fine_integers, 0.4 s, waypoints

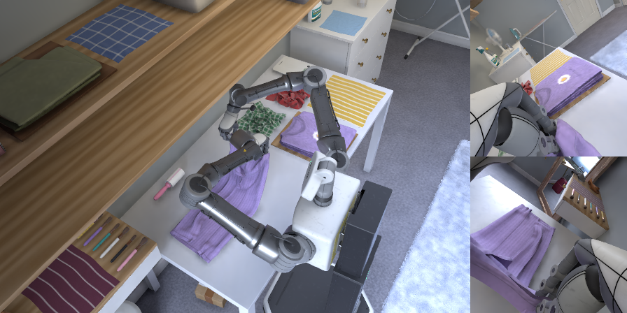R 606 -262 249, -2 -10 -99, 18 98 -10, 0, tips 16 35 134, 25 51 134, 6 51 135, -12 51 132. L 428 -240 250, -2 -9 -100, 11 99 -10, 0, tips 17 -44 135, 25 -57 136, 9 -56 136, -11 -52 131. Base. Camera -192 884 1685, 38 -55 -75, -86 -50 -7
60641,-26221,24889,-2813,-31153,1582,0,1607,3514,13353,2516,5059,13448,638,5079,13501,-1172,5093,13152,42807,-24025,24965,-1689,-31225,1493,0,1734,-4386,13517,2519,-5712,13605,907,-5650,13589,-1130,-5181,13117,0,0,0

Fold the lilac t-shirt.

61435,-20525,25803,-2819,-31102,2272,0,2098,7442,11421,1827,2978,12305,517,3910,12836,-1172,5111,13160,43621,-18330,25775,-1673,-31042,2268,0,2403,-8826,10965,1930,-3283,12303,559,-4261,12814,-1129,-5133,13095,3,0,-1
